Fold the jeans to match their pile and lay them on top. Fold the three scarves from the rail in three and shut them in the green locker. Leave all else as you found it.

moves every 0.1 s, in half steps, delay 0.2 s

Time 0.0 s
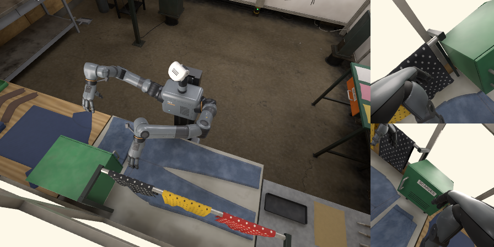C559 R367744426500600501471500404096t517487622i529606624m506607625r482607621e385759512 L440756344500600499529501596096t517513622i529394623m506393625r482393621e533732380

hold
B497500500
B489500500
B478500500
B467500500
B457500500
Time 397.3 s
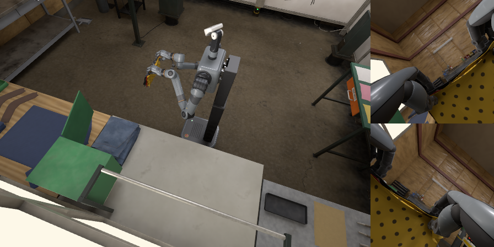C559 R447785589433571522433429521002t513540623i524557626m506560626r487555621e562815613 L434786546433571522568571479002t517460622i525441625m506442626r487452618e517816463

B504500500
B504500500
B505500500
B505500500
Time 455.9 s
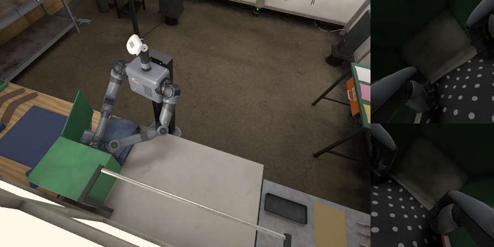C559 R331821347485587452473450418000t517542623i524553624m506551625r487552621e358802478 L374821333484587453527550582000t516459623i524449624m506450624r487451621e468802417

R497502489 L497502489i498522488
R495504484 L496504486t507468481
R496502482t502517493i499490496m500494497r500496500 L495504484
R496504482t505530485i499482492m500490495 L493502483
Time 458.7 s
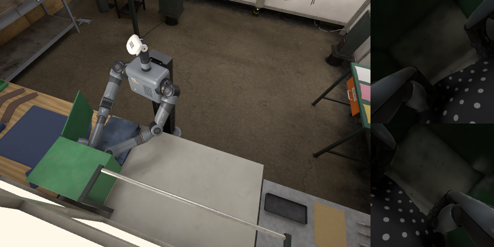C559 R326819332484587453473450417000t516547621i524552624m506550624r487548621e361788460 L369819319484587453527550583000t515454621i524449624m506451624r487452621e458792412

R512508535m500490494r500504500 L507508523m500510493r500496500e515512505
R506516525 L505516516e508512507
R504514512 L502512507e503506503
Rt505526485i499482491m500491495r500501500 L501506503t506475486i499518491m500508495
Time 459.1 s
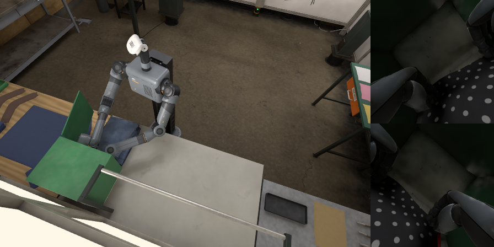C559 R328819340484587453473450417000t516547621i524552624m506550624r487549621e357795469 L371819324484587452527550582000t515454621i524449624m506450624r487451621e463794411

Rt504519490i499487494m500494497 Lt504482491i499513494m500506497
R500498500t502512494i499492496m500496498 Lt503489494i499509496m500504498
Rt501504497i500496498m500499499 Lt501497498i500505499m500501500
Rt500496500i500500501m500501501 Lt500504500i500501500m500499501
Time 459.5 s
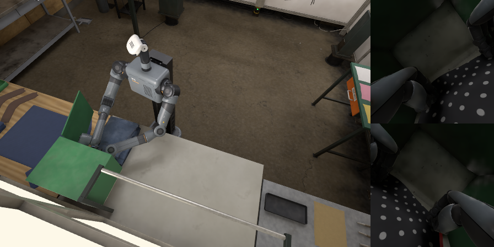C559 R328820340484587453473450417000t516547621i524553625m506551624r487551621e357797471 L371820324484587453527550582000t515454621i524449624m506449624r487448621e464795412

Ri500500501 Lt500504500i500501500
R500502500m500501501 L500502500i500500499
Li500499500m500499500
R502504501i500499499 L499504502i500499500
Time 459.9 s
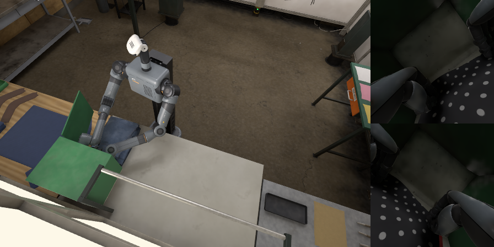C559 R328820341484587453473450417000t516543622i524554626m506551625r487551621e357796471 L371820324484587453527550582000t515459621i524449625m506448625r487448621e464795412

L499504502t500499500i500500501
R500504500 L500504500t502485495i499509497m500507498r500502500
Rt500501500 Lt505472487i499518491m500511495r500504500
R500502500i500499500m500499500 L500502500t506466481i498522488m500513493
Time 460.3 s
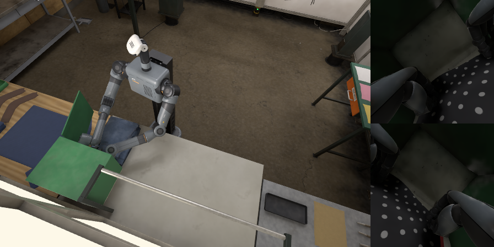C559 R328821341485587453473450417000t516542622i524554625m506552625r487551621e357797471 L371821325484587453527550582000t515459621i524447625m506448625r487448621e464795412

R500504500 L500504500m500513493
Rt500501500m500499499
R499504502i500498499 L500504500
Rt500502500 Li498521489
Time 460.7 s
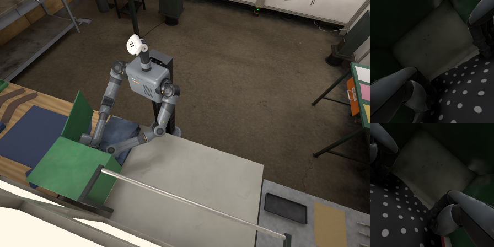C559 R328822340484587453473451417000t516542622i524554625m506552626r487551621e358797471 L371822324484587453527550582000t514453620i524450624m506449625r487452621e464795412

R499502496t501508498i500495498m500496499r500496500 L499504497t508470483m500514492
R497504489t503522490i499486494m500492496 L498504493
R496504482t506534480i498478489m500487493 L496502488
R491504476t506534480 L496504482
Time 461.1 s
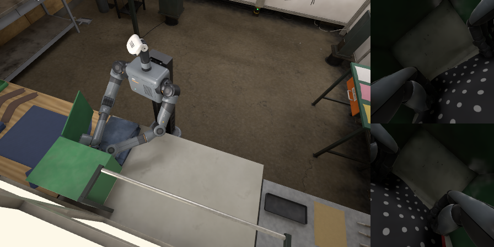C559 R328822340484587453473450417000t516544622i524553625m506551625r487550621e358797470 L371822324484587452527550582000t514453620i524450624m506449625r487452621e463795412

R490504472i498478489 L496504480i498522488
R493504470 L496502480t508470482
R494502475i498478488 L496504482
R494504479 L495504484
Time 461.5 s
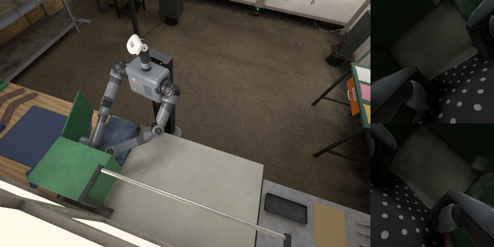C559 R327823335485587453473450417000t515548621i524552624m506551625r487548621e359792465 L370822321484587452527550582000t514452620i524450624m506449625r487452621e461793411

R496504486 L497502491
R498502493 L499504496
Ri498479489
hold
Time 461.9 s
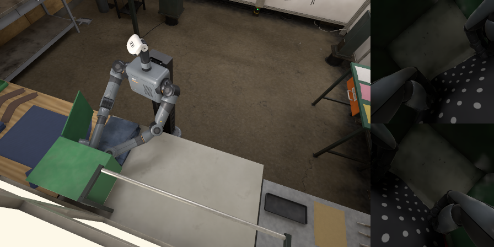C559 R326823331484587453473450417000t515548621i524552624m506551625r487548621e362787459 L369822318484587453527550582000t514452620i524450624m506449625r487452621e459791410

hold
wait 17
R499490502 L501492498
R500474506498498499500 L500480500500498500500
R503462518 L501466509
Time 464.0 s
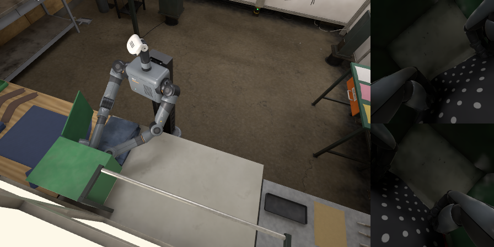C559 R326823331484587453473450417000t515548621i524552624m506551625r487548621e362787459 L369822318484587453527550582000t514452620i524450624m506449625r487452621e459791410

R509454530498500499500 L506454521498500499500
R513452542 L513452536
R516456547 L518456548
R515460549498500499500t506525486i499482491m500490494r500504500 L517462552t506477488i499518491m500510494r500496500
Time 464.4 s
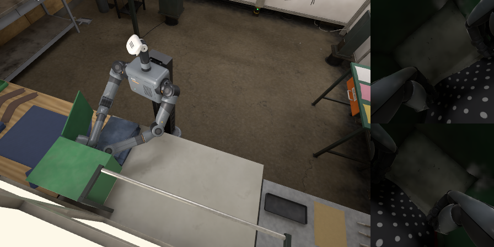C559 R327814336485586452474449418000t515548621i524552624m506551625r487548621e357791465 L370814321485586452526550582000t514452620i524450624m506448626r487452621e461792410

R513464549t504518491i499487494m500493496 L517464552497500501500t505483491i499513494m500507495
R513468551t503510495i499492497m500495498 L515466551t503490495i499509496m500505497r500497500e527516509
R515468551t502503498i500496499m500497499 L517468552t502494497i499506498m500504498e521514507
R517470552t500495501i500500501m500499500 L517470552t501502499i500502499m500502499e518516510
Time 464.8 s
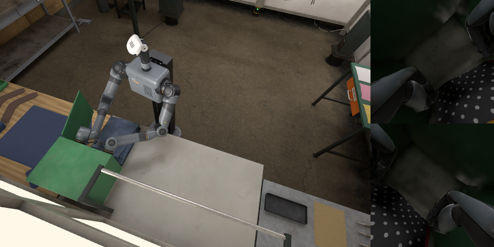C559 R330806347485586451473448419000t515548621i524553625m506552625r487551621e354798475 L374806333484586451526552582000t515453620i524449625m506447625r487449621e467797413

R518472554t500496500m500500499 L518472554t501505501i500500501m500501500e515516513
R516476554t500497500m500500499 L515474556e512514515
R516478554i500499499m500501500 L515480556e512514515
R515480556 L517482556503500499500t500502500
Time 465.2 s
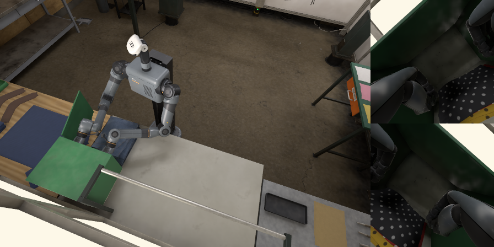C559 R334800357485586451474448418000t516544621i524554626m506552626r487551621e352802485 L377800343484585451526552581000t515456620i524448625m506448625r487449621e472801415

R515482556502500501500 L518482554
R513486549m500499500e491508535 L515484549503500499500
R512490542503500499500e492504531 L512488542
R508494532 L508494532i500501500
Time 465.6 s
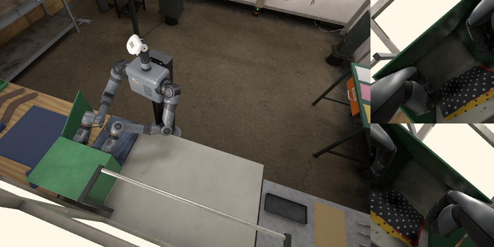C559 R338795371485586451474449418000t516543621i524554625m506553625r487552621e351806494 L381795357484586451526551582000t515458621i524448625m506448626r487449621e475804419

R505496523i500499500 L505496523
Rt500501500 L503498509t500499500m500501499
R502498501 L501500503i500502499
Ri500498499m500499499
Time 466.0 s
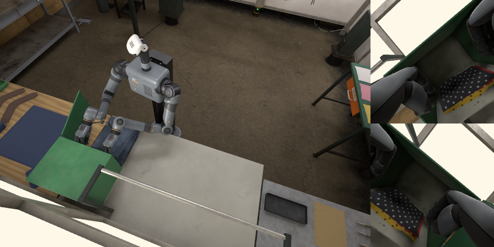C559 R340794378485586452474450418000t516543621i524554625m506552626r487552621e350807499 L383794363485586452526550582000t515459621i524448625m506448626r487449621e476806421

Lt501499501
Rt500501500
hold
B496500500
Lm500502500 B484500500
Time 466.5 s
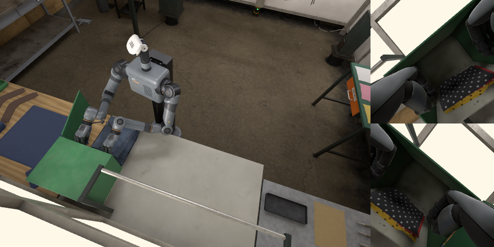C559 R340794377485587452474450418000t516543621i524553625m506552625r487552621e350807499 L383794363485586452526550582000t515458621i524448625m506448625r487449621e476806421

Rt500501500m500498499 Lm500502499 B469500500
L507492511500500500500 B456500500
B449500499
R506492513 Lm500502499 B449500499
